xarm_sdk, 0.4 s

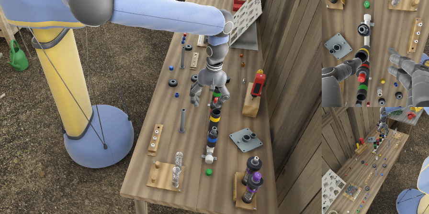R 783 -479 223, -1 0 -100, -100 5 1, 67, tips 0 -45 177, 15 44 178, -15 44 178. Base. Camera 720 -1338 1019, -11 70 -70, 99 16 0
arm.set_servo_cartesian([782.8, -478.5, 223.2, 179.2, 0.2, -92.6])
arm.set_gripper_position(373)
arm.move_thumb(0.0, -45.2, 176.7)
arm.move_index(15.2, 44.1, 178.2)
arm.move_middle(-15.2, 44.1, 178.1)
base.move(0.0, 0.0, 0.0)

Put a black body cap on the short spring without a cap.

arm.set_servo_cartesian([737.0, -387.7, 213.4, 179.1, 0.3, -92.6])
arm.set_gripper_position(378)
arm.move_thumb(0.0, -45.4, 176.6)
arm.move_index(15.2, 44.8, 178.2)
arm.move_middle(-15.2, 45.3, 178.0)
